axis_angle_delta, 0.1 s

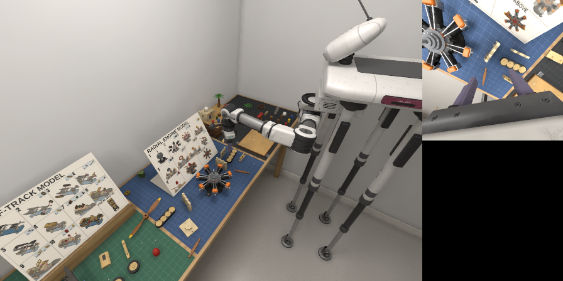R 626 251 178, 1 1 -100, 53 -85 0, 70. Base. Camera 355 1085 965, 31 -70 -65, -92 -38 -3

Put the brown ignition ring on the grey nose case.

position: -0.4 -6.2 -0.7; rotation: -0.97 0.25 0.05 0.5
base: 0.0 0.0 0.0
